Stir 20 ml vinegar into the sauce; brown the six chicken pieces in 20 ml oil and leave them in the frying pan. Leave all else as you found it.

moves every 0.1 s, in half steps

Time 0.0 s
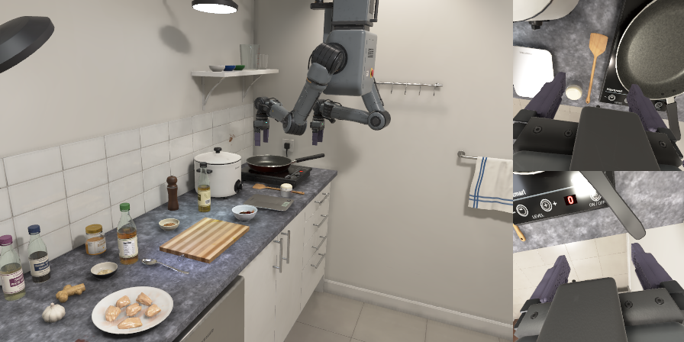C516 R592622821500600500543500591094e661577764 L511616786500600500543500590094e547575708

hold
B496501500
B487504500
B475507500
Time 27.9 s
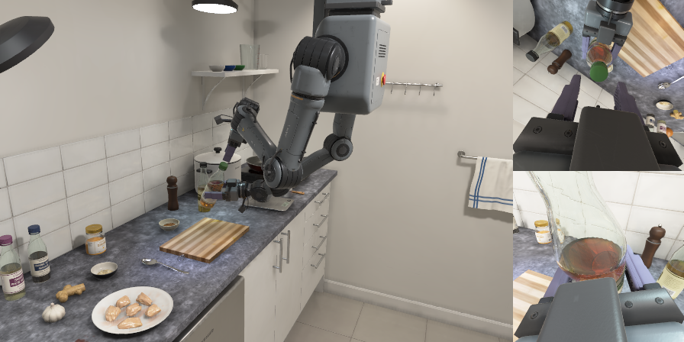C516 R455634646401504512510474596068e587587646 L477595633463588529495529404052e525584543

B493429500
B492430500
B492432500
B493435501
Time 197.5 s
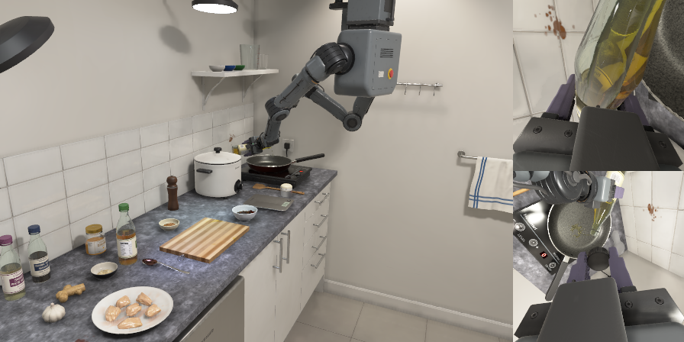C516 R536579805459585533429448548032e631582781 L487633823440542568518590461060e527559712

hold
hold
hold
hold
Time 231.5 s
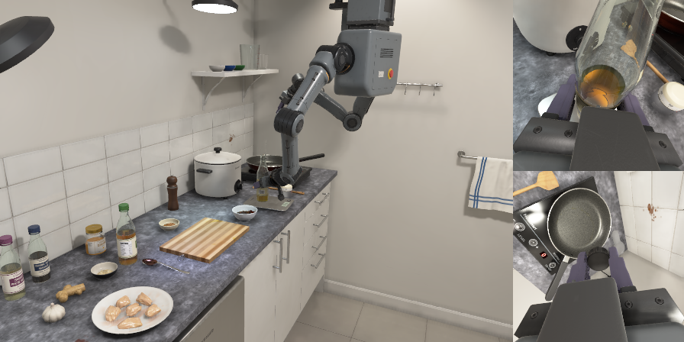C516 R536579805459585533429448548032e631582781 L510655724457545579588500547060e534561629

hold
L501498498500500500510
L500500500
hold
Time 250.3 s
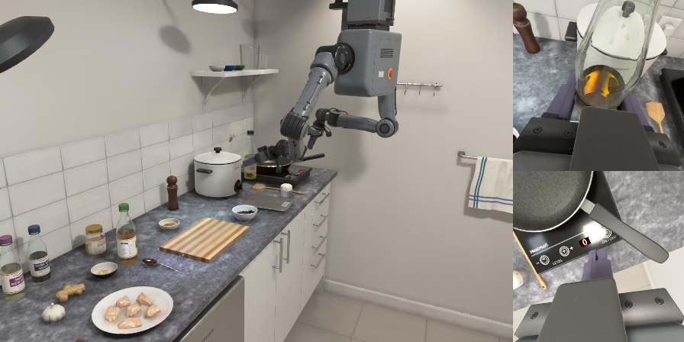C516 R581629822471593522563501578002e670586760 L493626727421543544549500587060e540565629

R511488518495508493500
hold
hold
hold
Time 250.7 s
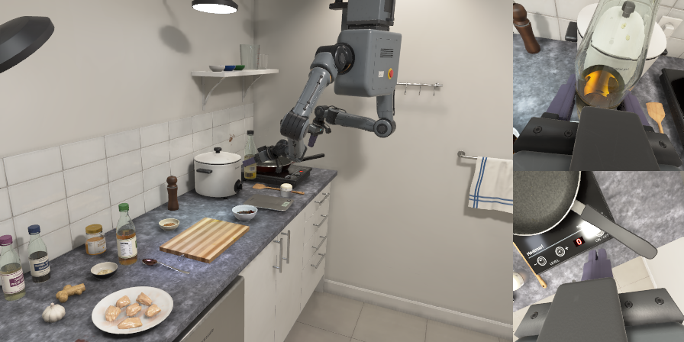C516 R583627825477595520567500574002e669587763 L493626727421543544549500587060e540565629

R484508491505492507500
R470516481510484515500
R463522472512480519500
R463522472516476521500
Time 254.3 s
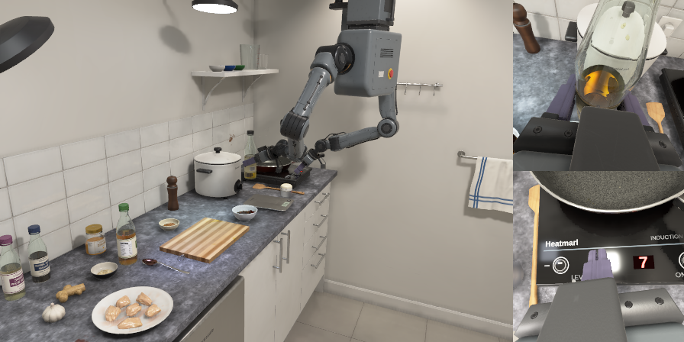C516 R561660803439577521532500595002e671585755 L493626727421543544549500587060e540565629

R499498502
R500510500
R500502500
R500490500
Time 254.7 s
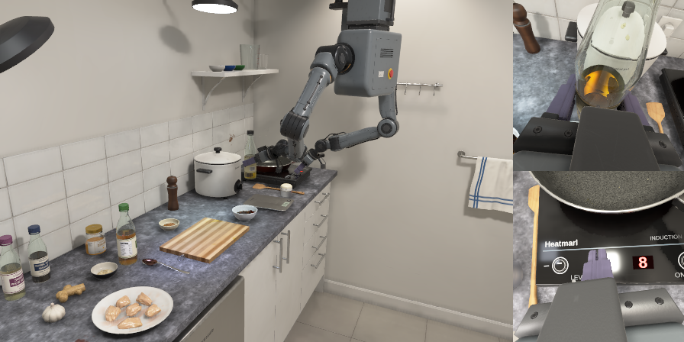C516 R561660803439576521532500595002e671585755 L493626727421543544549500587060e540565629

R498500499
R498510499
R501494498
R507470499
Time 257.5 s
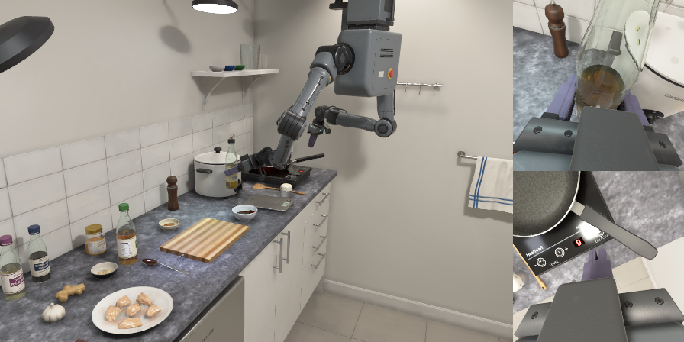C516 R583627825477595521567500574002e670586763 L468636713414543528531500595060e537564631

L410530447500480500500e488506521
L410530447500478500500e491510527
L414530449500480500500e491514532
L424536455500482500500e494518538
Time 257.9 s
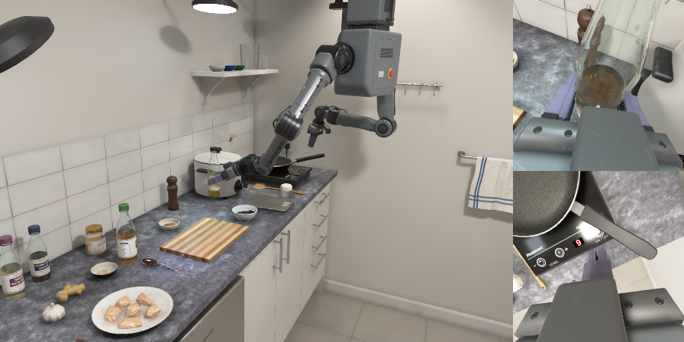C516 R583627826477595521567500574002e670586763 L448643701411543514516500599060e535566637

L438544463500486500500e497524546
L464552478500492500500e501526551
L488554493e506526550
L500544500
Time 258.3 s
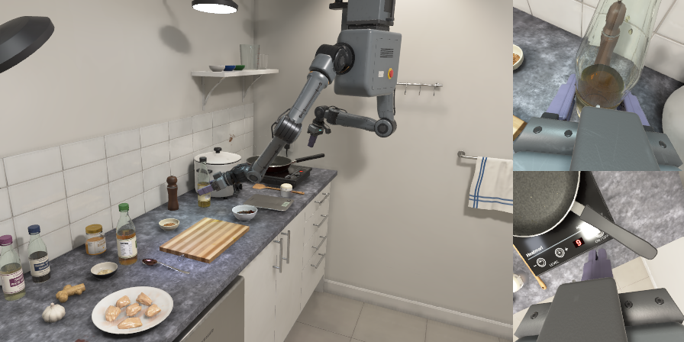C516 R583627825477595521567500574002e670586763 L439654696410543508509500600060e535571648

L502530501
L500512500
L502502501
L500498500
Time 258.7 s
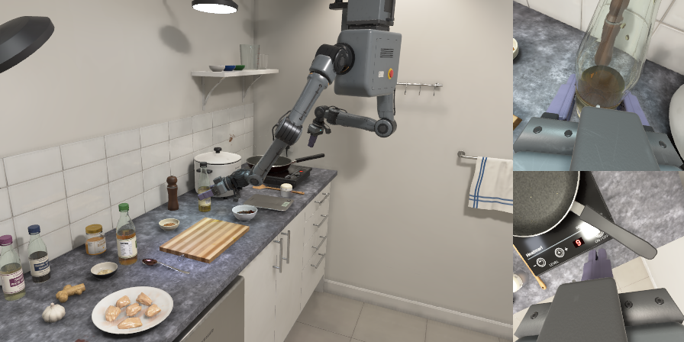C516 R583627826477595521567500574002e670586763 L439659696410543508509500600060e536573652

hold
R500500500500500500540 L499500502500498500528
R500500500500500500540
R500500500500500500540 L500498500
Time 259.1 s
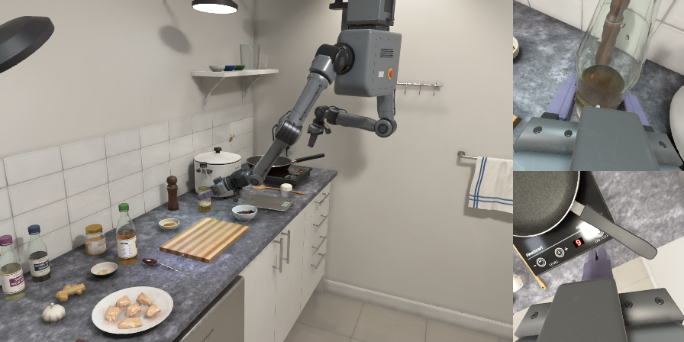C516 R583627826477595521567500574002e670586763 L439659696410543508508500600060e536574652

R500500500500500500540
R498500499500500500540
R500500500500500500540
R500500500500500500540
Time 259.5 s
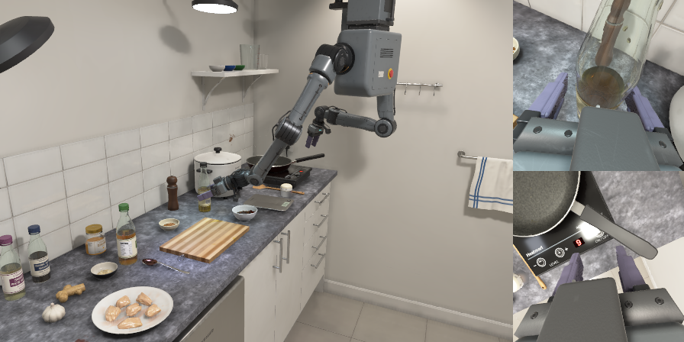C516 R583627825477595521567500574059e670586763 L439659696410543508508500600088e536573652

R500500500500500500535
hold
hold
L504498500
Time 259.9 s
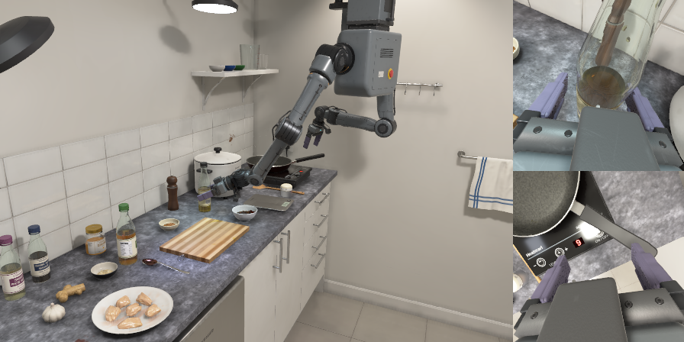C516 R583627825477595521567500574094e670586763 L439659696410543508508500600088e536573652

R500500500498500499500 L524488498
R498502499 L547478494
R499504497498498496500 L568470493500502500500
R499504497498498496500 L581464500498504499500
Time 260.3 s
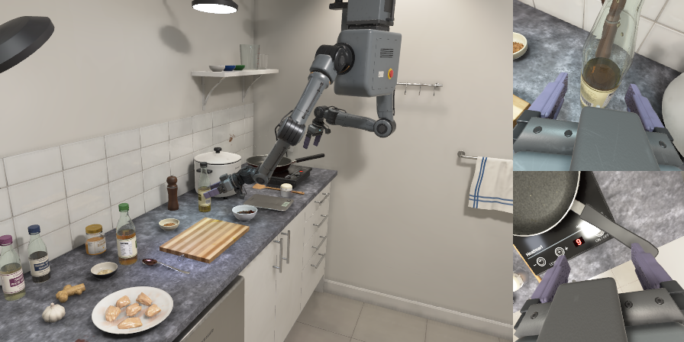C516 R583628825478596520567500574094e669587763 L448654695410543508509500600088e539571643

R499502497498500496500 L585468520492510493500e506478448
R500504496496500495500 L586478544486518488500e496476463
R498504496496498495500 L581488564480524482500e490480476
R498504496496498495500 L580494575478528478500e488486489
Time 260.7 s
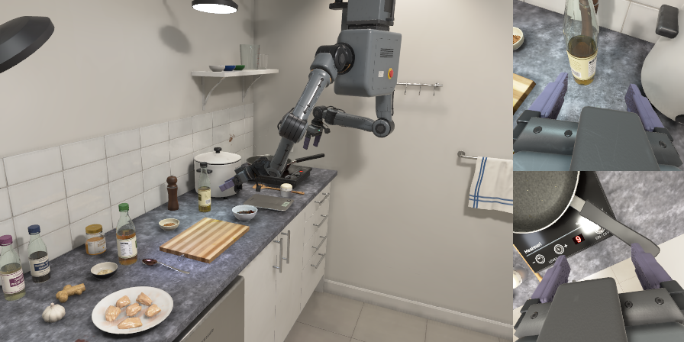C516 R583628825481597518567500575094e667587764 L465649701414550513519507598088e539567634

R498504495496498495500 L579494579477530476500e487488495
R498504495496498495500 L581494580477532476500e487492502
R498506495494498494500 L580494577477532476500e488498509
R498506495493498492500 L580496577477532476500e491504516
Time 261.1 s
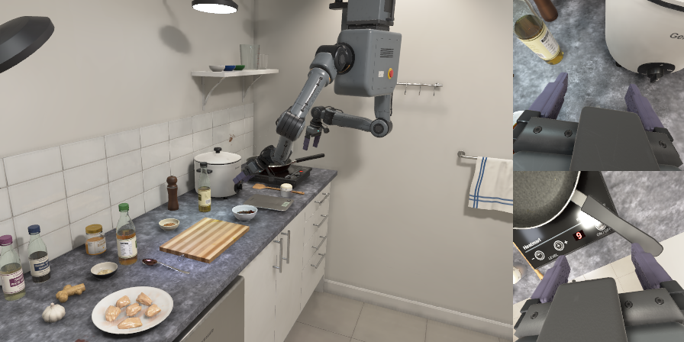C516 R582630823485598513565500576094e665587765 L485648720431570521546519587088e536565634

R498506495493498492500 L579494577477530476500e496512523
R498506495494500494500 L580494577477530476500
R498506495494500494500 L583494577477530476500
R498504496495498493500 L582494574477530476500
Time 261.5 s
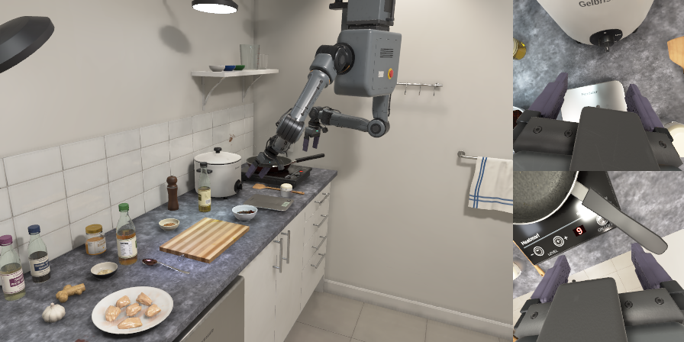C516 R582631822490599508565500576094e662587767 L503647737450584521568523570088e537570641

R498504496494498494500 L582492574477530476500
R500504496496498495500 L583494572477530476500
R500504496496498495500 L584494571478532474500
R499504497496500495500 L584492571478532474500
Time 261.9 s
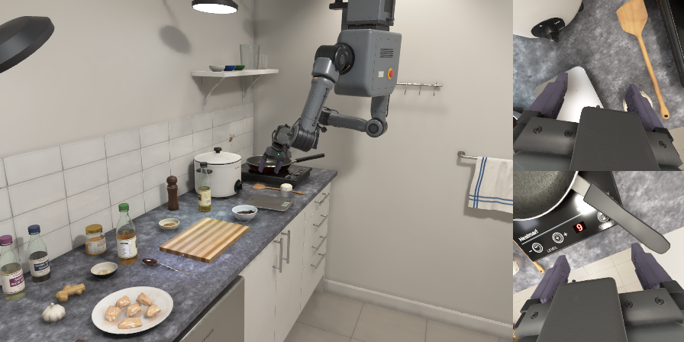C516 R582632821494600505563500577094e659587768 L522645753472595515586518548088e553582657

R498504496498500496500 L581492571477530476500
L578490569476530477500
R501502498497498498500 L570490560480526479500
R499502497 L553494544486518485500
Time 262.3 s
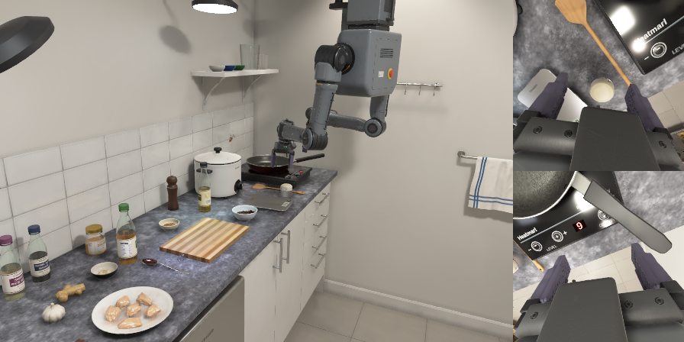C516 R582632821496600503563500578094e658587768 L539643768491600503597508525088e568586682

R498502496498500499500 L527496525491510492500
hold
L500500500
hold
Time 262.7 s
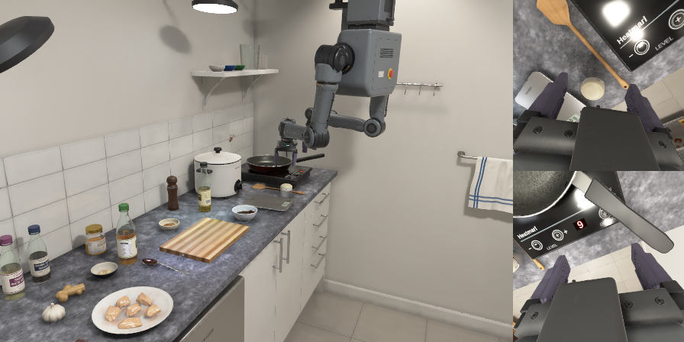C516 R581633820497600502563500578094e657587768 L542642771494600499598506520088e570586687

hold
B500502500
B499506501
B498511502
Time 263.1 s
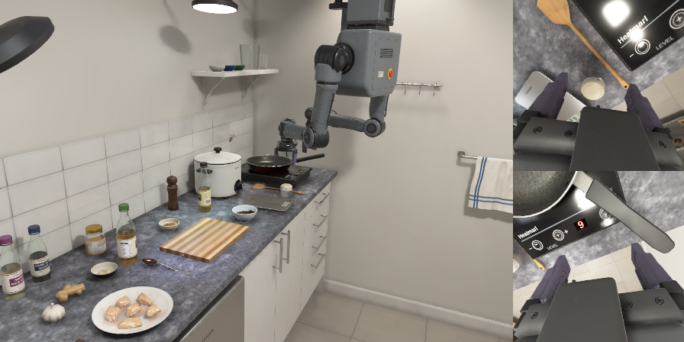C516 R581633820497600502563500578094e657587767 L542642770494600499598506520088e569586686

B498515502
B497519502
B496523503
B496527504
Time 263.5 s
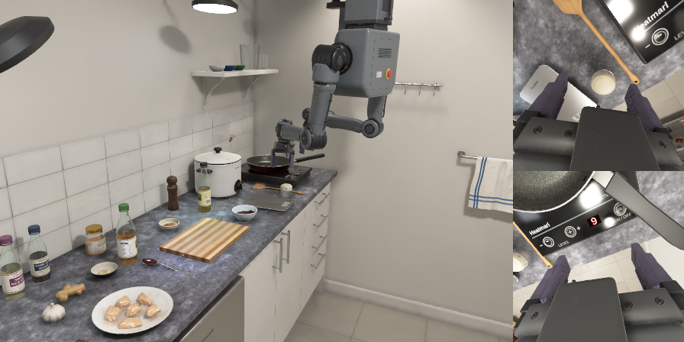C516 R576633812497600502562500578094e652587761 L537642763494600499598506521088e565586678

B495530504
B494534505
B494538505
B494542506
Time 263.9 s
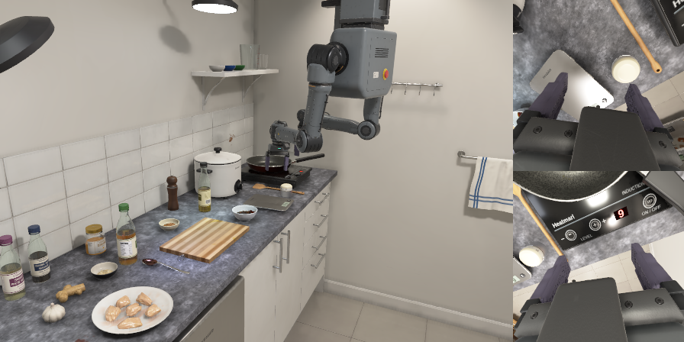C516 R566633798497600502561500579094e643587748 L528642748494600499597506523088e558586665

B493545506
B492548507
B491552507
B491555507
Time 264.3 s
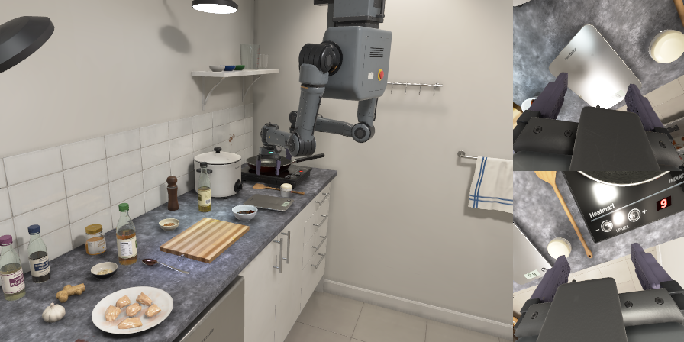C516 R555633781497600502560500580094e631587730 L518642731494600499597506524088e548586645

B491557508
B490560508
B490562509
B490564509
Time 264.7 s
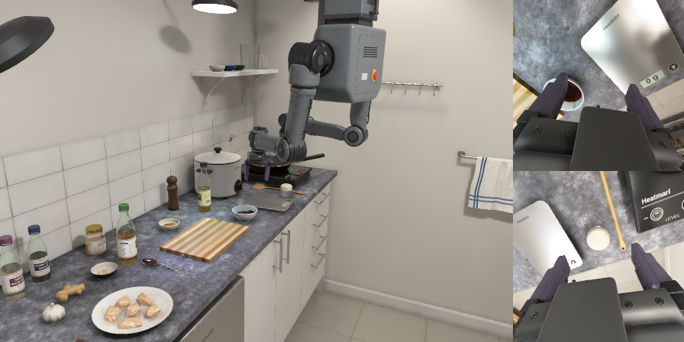C516 R538633754497600502557500582094e617587707 L502642702494600498596506527088e536586620

B489566509
B489568509
B489570510
B488571510
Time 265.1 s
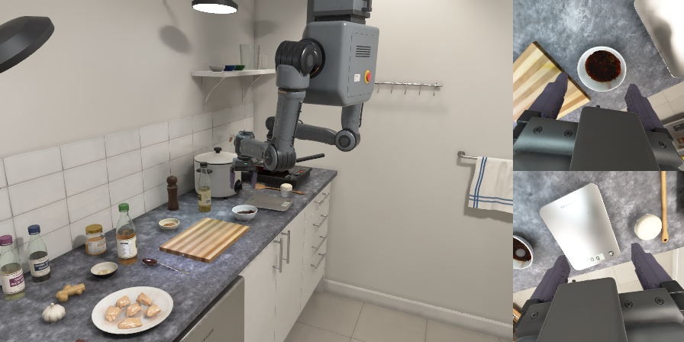C516 R521633725497600502555500584094e602587681 L487642672494600498595506530088e523586591

B488571510
B488572510
B488573510
B488574510
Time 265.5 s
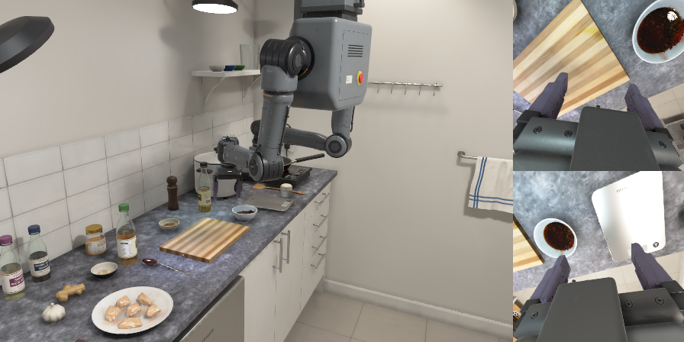C516 R504633694497600502552500585094e586587652 L471642640494600498594506533088e510586560

B488573510
B488573510
B488572510
B488571509
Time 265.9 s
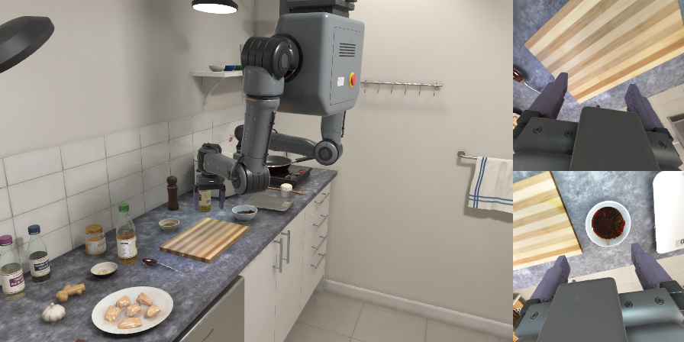C516 R488633662497600501550500587094e571587622 L457642607494600498593506536088e498586528

B489571509
B489570510
B489568510
B489566509
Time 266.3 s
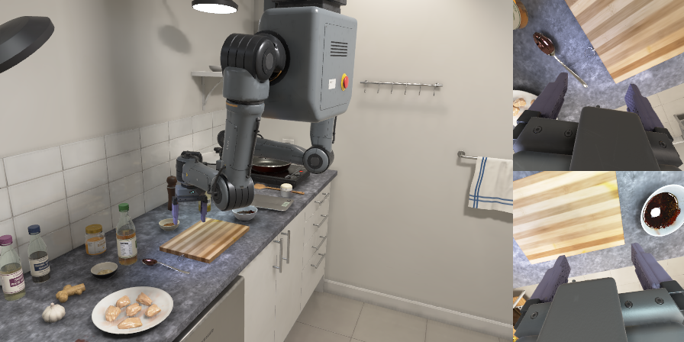C516 R473633630497600501547500588094e557587594 L444642575495600498592506538088e487586498

B489564509
B490563509
B490560508
B491558507
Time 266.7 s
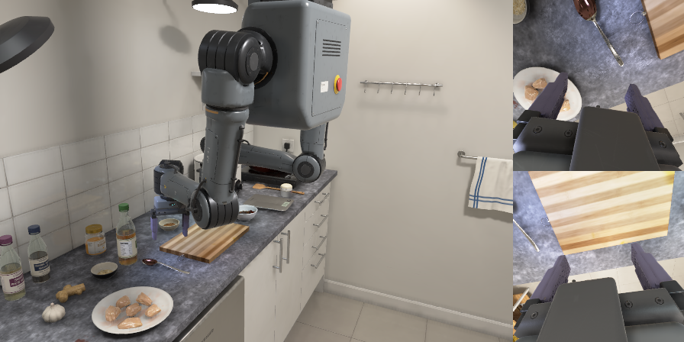C516 R460633602497600501545500589094e546587568 L433642546495600498591506541088e478586470

B491555507
B491552507
B492549507
B493545507
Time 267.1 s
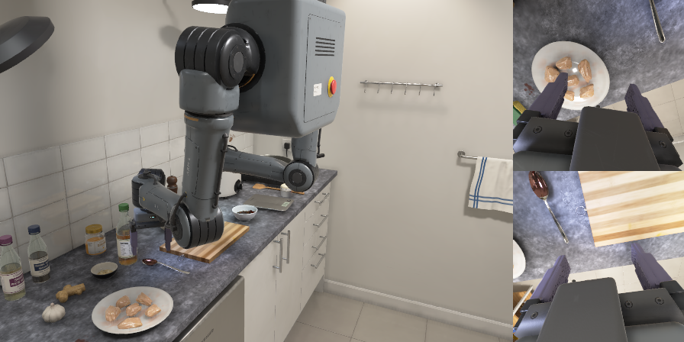C516 R451633578497600501543500590094e537587546 L425642521495600497590506543088e472586446

B493542506
B494538505
B495535505
B495531504
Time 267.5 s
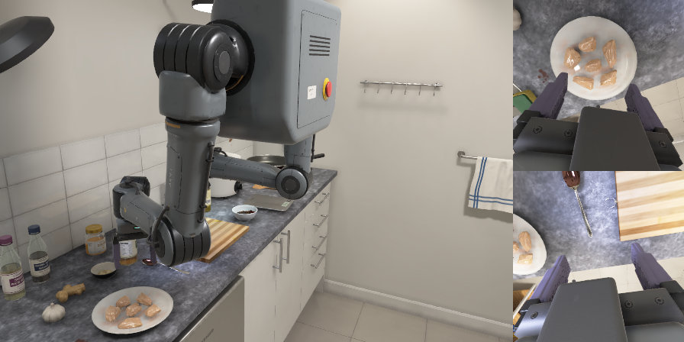C516 R444633560497600501541500591094e531587529 L419642503495600497589506544088e467586429

B495528504
B496524503
B497519503
B498515502
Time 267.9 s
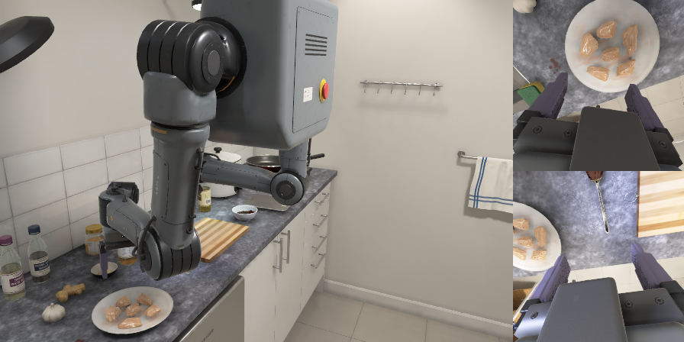C516 R440633550497600501540500592094e527587519 L415642492495600497589506545088e464586418

B498511501
B499506501
hold
hold
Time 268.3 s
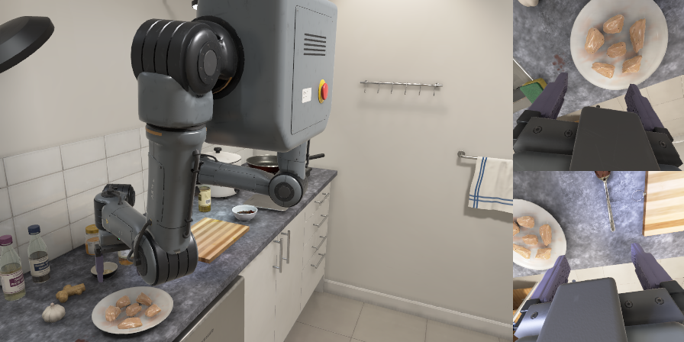C516 R439633546497600501540500592094e526587516 L414642488495600497589506546088e463586414

hold
hold
L501508498499486502460
L505518496499468502460
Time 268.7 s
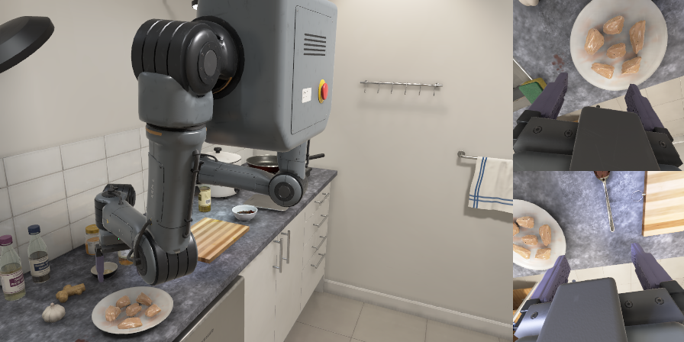C516 R439633546497600501540500592094e526587516 L414643488494600497587506549088e463586414

L507528492497450501460
L509536492496434502500
L512542491495424504461
L513544489498420503500
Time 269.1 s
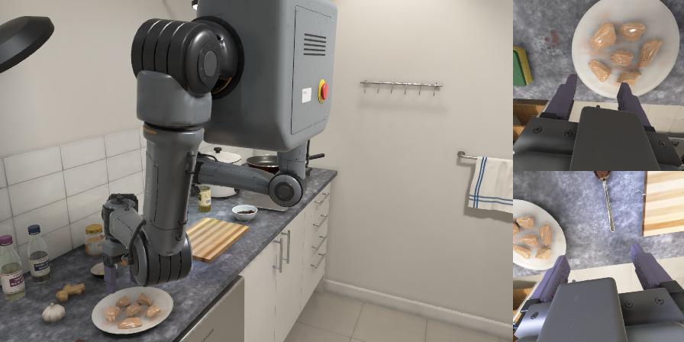C516 R439633546496600501540500592094e526587516 L416651486495600491554510583056e461586412

L512546491498420503500
L512546491498420503500
L513546493501420503500
L514548492501426503500
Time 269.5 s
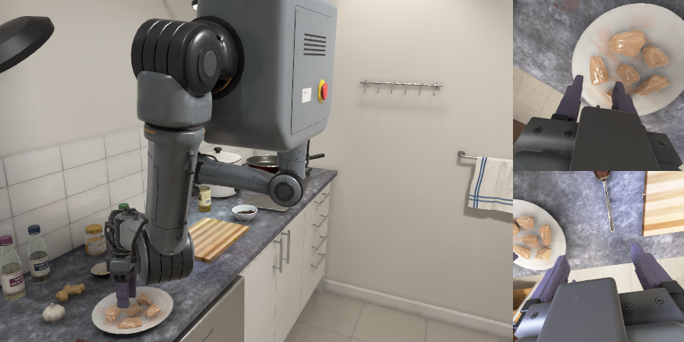C516 R439633546497600501540500592094e526587516 L419660484499599489503511599045e463586414

L509550492501448503500
L504550493501472503500
L501546494
L501538498
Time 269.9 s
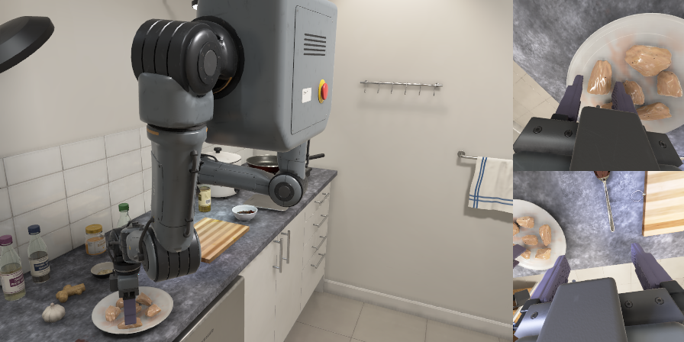C516 R439633546497600501540500592094e526587516 L421672483501599489469511594045e465586417

L499522497500500500500
hold
hold
hold
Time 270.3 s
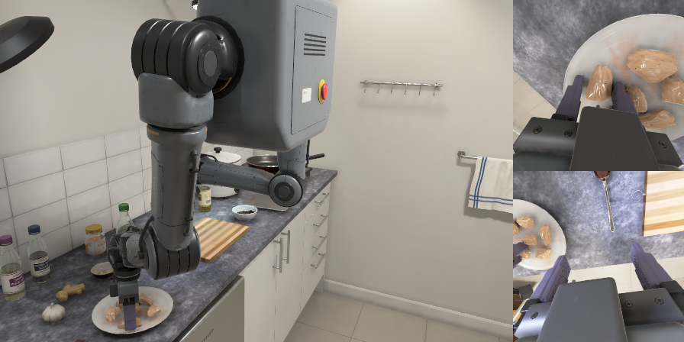C516 R439633546497600501540500592094e526587516 L420675482501599489469511594045e465586418

L502500501500500500497
L500500500500500500496
L500500500
hold
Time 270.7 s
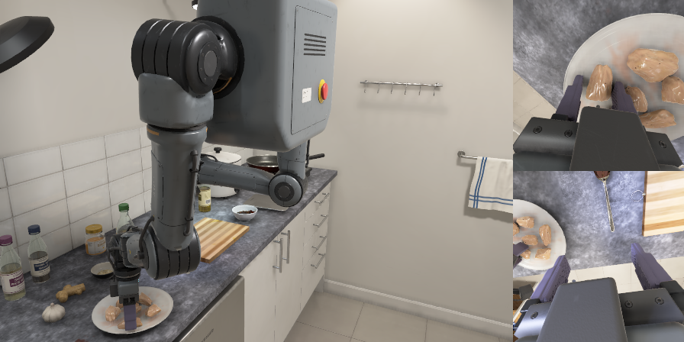C516 R439633546497600501540500592094e526587516 L420675482501599489469511594045e465586418

hold
L500500500500500500497
hold
L500500500500500500497
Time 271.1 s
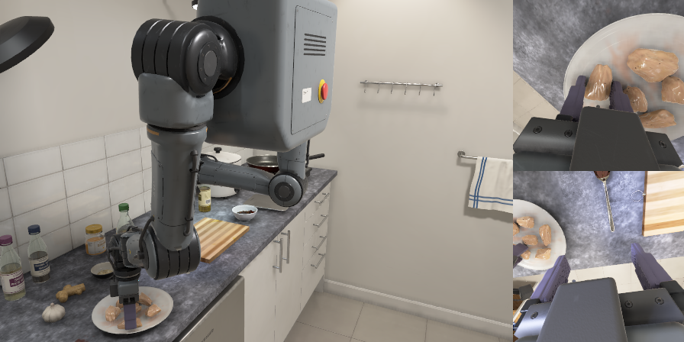C516 R439633546497600501540500592094e526587516 L420675482501599489469511594038e465586418

hold
L500500500500500500497
hold
L500500500500500500497
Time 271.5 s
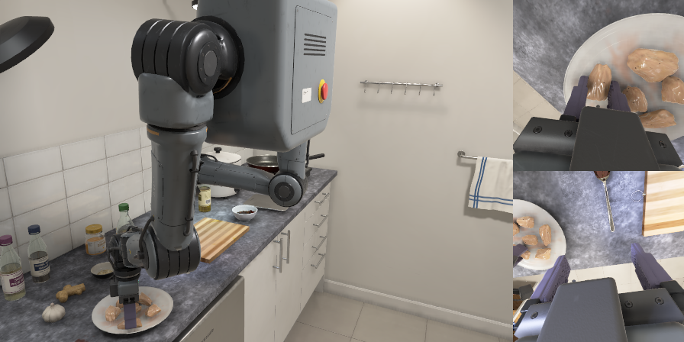C516 R439633546497600501540500592094e526587516 L420675482501599489469511594033e465586418

hold
L500500500500500500497
hold
L500500500500500500497
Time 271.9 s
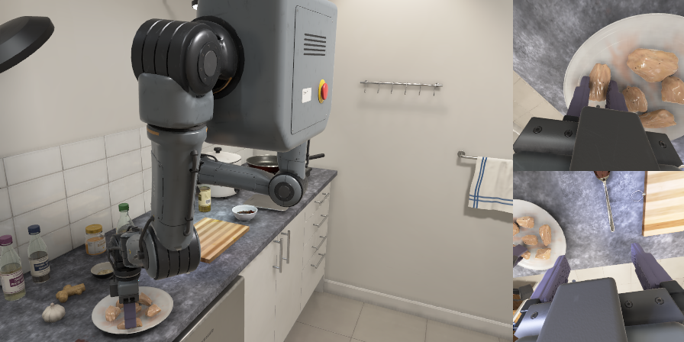C516 R439633546497600501540500592094e526587516 L420675482501599489469511594028e465586418

hold
hold
hold
L500500500500500500497
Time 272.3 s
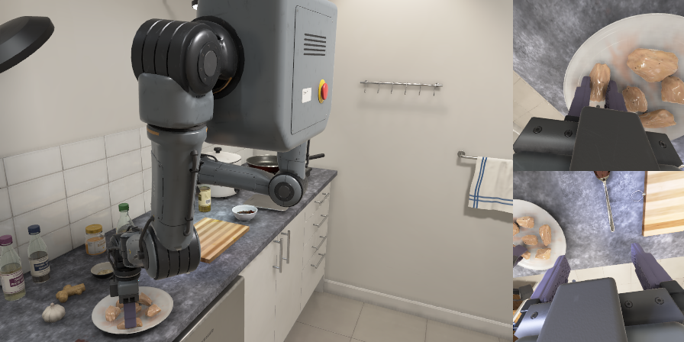C516 R439633546497600501540500592094e526587516 L420675482501599489469511594025e465586418

L500500500500500500496
hold
hold
R494512483500486500460 L500478500
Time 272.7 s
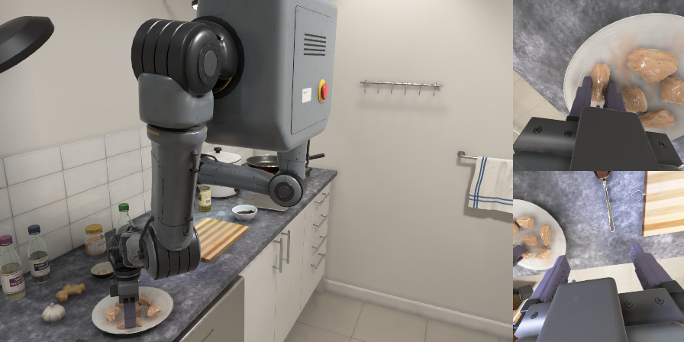C516 R439633546497600501540500592094e526587516 L420675482501599489469511594023e465586418

R484526463500470500460 L500454500
R476538441501454498460 L495438493501504503500
R470546428501442498500 L486428485502510505500
R468552422498438499460 L475422472501520510500
